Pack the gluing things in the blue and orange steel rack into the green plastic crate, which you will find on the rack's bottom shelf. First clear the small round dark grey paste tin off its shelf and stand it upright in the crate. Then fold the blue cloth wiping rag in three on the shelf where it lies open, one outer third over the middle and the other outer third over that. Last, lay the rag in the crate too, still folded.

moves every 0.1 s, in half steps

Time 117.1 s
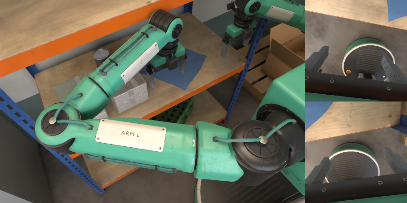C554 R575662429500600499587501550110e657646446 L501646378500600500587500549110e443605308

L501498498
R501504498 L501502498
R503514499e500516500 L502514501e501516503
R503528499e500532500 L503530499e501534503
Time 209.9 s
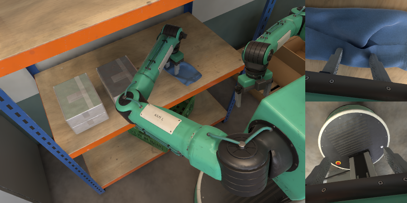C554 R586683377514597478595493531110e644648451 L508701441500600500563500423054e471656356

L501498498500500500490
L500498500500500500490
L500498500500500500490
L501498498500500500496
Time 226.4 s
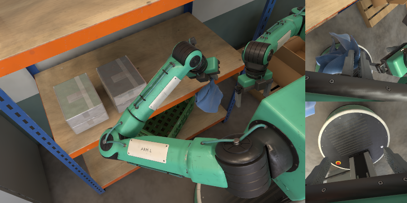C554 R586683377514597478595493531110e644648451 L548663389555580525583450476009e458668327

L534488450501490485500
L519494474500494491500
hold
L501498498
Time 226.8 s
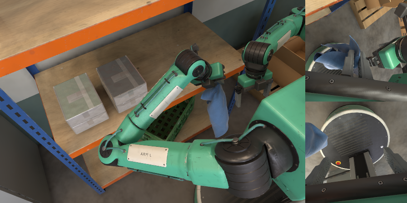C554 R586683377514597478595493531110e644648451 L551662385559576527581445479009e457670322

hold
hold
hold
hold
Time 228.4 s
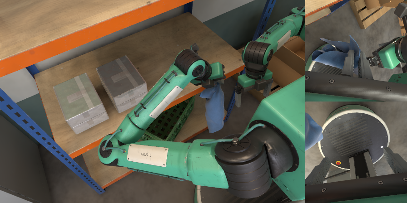C554 R586683377514597478595493531110e644648451 L551662385559576527581445479009e457670322

hold
hold
hold
hold
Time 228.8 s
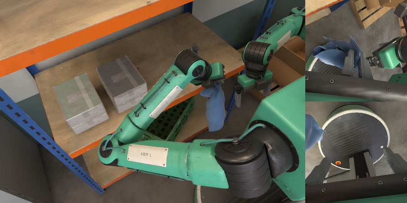C554 R586683377514597478595493531110e644648451 L551662385559576527581445479009e457670322

hold
hold
hold
hold
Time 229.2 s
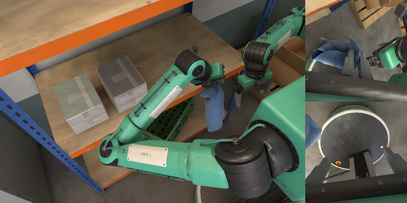C554 R586683377514597478595493531110e644648451 L551662385559576527581445479009e457670322

hold
hold
hold
hold
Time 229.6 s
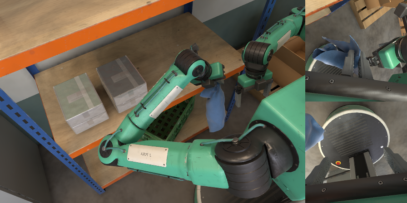C554 R586683377514597478595493531110e644648451 L551662385559576527581445479009e457670322

hold
hold
hold
hold
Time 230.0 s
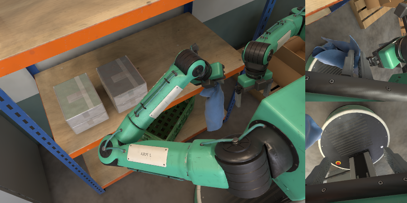C554 R586683377514597478595493531110e644648451 L551662385559576527581445479009e457670322

hold
hold
hold
hold
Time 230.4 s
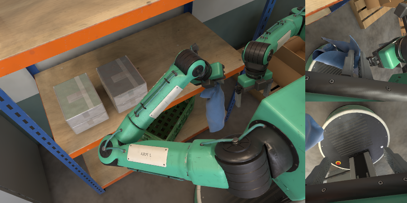C554 R586683377514597478595493531110e644648451 L551662385559576527581445479009e457670322

hold
hold
hold
hold
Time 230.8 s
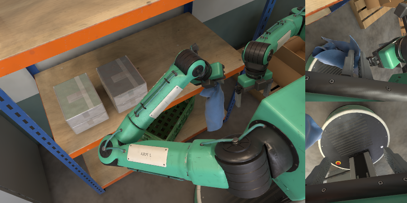C554 R586683377514597478595493531110e644648451 L551662385559576527581445479009e457670322

hold
hold
hold
R501504498 L503504499
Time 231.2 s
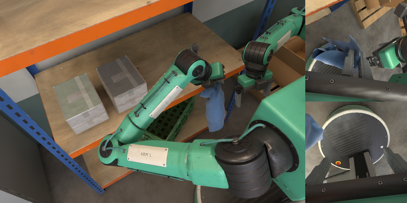C554 R586683377514597478595493531110e644648451 L551662385559576527581445479009e457670322

R501512498e502514501 L503514499e500514500
R500524500e502526501 L501524498e499526502
R500534500e502538501 L500532500e499536502
R501542498e503544499 L500540500e501542498
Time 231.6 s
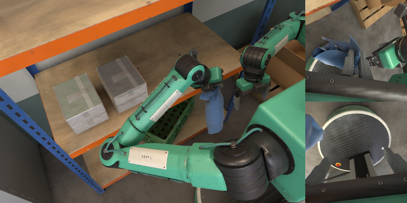C554 R586688377514597478595493531110e644653451 L551667385559576527581445479009e457675322

R503552499e504548497 L501552498e501548494
R503550499e504548500 L501550498e500548496
R501546498e503548499 L501546498e501546498
R501542498e500544500 L501542498e500544500
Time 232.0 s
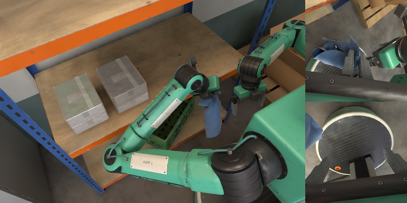C554 R586699377514597478595493531110e645663450 L551678385559576527581445479009e457685321

R500542500e500544500 L501542498e500544500
R500542500e502544501 L501542498e501544503
R501544498e503546499 L501544498e500546500
R501544498e503546499 L503544499e501546498
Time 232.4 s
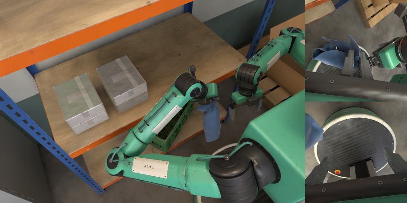C554 R586710377514597478595494531110e644673450 L551689385559576527581445479009e457695321

R501542498e503544499 L503540499e500542500
R502536501e502540501 L500536500e501538503
R503540499e502542501 L500540500e500542500
R501542498e500544500 L501542498e500544500
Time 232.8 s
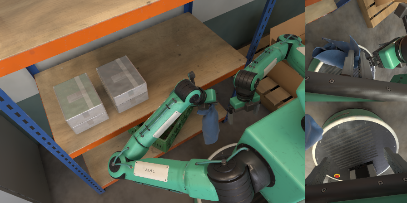C554 R586718377514597478595493531110e645682450 L551697385559576527581445479009e457704321

R501542498e500544500 L501542498e500544500
R500540500e500544500 L501540498e502544501
R500540500e502544501 L500540500e502544501
R500542500e502544501 L500542500e500544500
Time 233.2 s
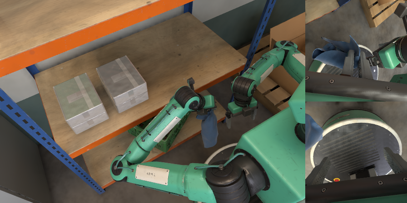C554 R586728377514597478595493531110e644691450 L551707385559576527581445479009e457713321

R501540498e500544500 L501540498e499542502
R501532498e499538502 L503532499e501538507
R501522498e499526502 L503520499e501528507
Re500514500 L500508500e501514503
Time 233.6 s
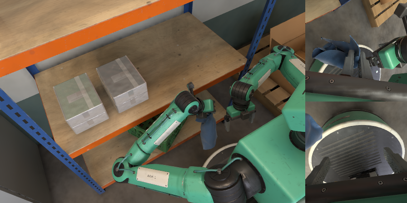C554 R586734377514597478595493531110e644699451 L551713385559576527581445479009e457721322

hold
hold
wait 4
R500500500
L500502500501498498500
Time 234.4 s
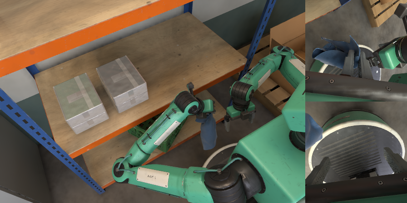C554 R586734377514597478595493531110e644699451 L551713385559576527581445479009e457721322

L496510503503496490500
L490520506504492480500
L485528510506488472500
L483530511508486468500
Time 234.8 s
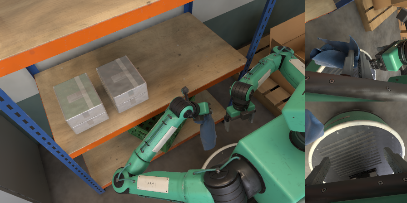C554 R586735377514597478595493531110e644699451 L549717386567567533574435481009e457727311

L483532511509486466500
L480532512509486466500
L479532514507486465500
L479530514506486467500
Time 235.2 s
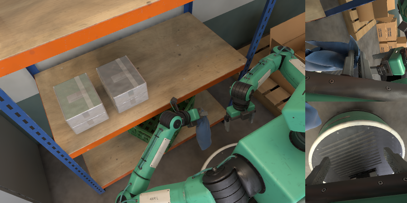C554 R586734377514597478595493531110e644699451 L545725389577546543557420484005e461736291

L479528514508486468500
L477526513509486466500
L476524514507486465500
L474522518507486465500
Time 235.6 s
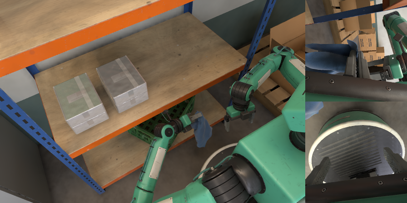C554 R586735377514597478595493531110e644699451 L540731392581524553538409483003e468743277

L473518520508486468500
L467516523507484470500
L456516531506480472500
L441514541505476473500
